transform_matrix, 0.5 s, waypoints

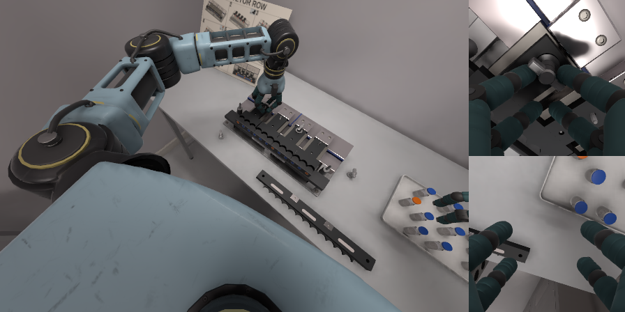R 381 -369 195, 0 0 -100, 20 -98 0, 56, tips 19 -36 131, 19 36 131, -19 36 131, -19 -36 131. L 528 153 109, 0 1 -100, 61 -80 -1, 17, tips 19 16 131, 19 -17 131, -19 -12 131, -19 10 131. Base. Camera 106 31 550, 38 23 -90, 52 -86 0
right matrix: 0.981 0.196 -0.001 0.381 0.196 -0.981 0.000 -0.369 -0.001 -0.001 -1.000 0.195; gripper: 0.056; thumb: 0.019 -0.036 0.131; index: 0.019 0.036 0.131; middle: -0.019 0.036 0.131; ring: -0.019 -0.036 0.131
left matrix: 0.796 0.606 0.001 0.528 0.606 -0.796 0.007 0.153 0.005 -0.005 -1.000 0.109; gripper: 0.017; thumb: 0.019 0.016 0.131; index: 0.019 -0.017 0.131; middle: -0.019 -0.012 0.131; ring: -0.019 0.010 0.131
base: 0.000 0.000 0.000

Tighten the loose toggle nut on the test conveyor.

right matrix: 0.978 0.206 -0.004 0.382 0.206 -0.978 0.001 -0.368 -0.003 -0.002 -1.000 0.195; index: 0.019 0.037 0.131; ring: -0.019 -0.037 0.131
left matrix: 0.785 -0.620 -0.004 0.529 -0.620 -0.785 0.008 0.175 -0.008 -0.004 -1.000 0.109; gripper: 0.004; thumb: 0.019 0.010 0.128; index: 0.019 -0.006 0.127; middle: -0.019 0.001 0.126; ring: -0.019 -0.004 0.126
base: 0.000 0.000 0.001
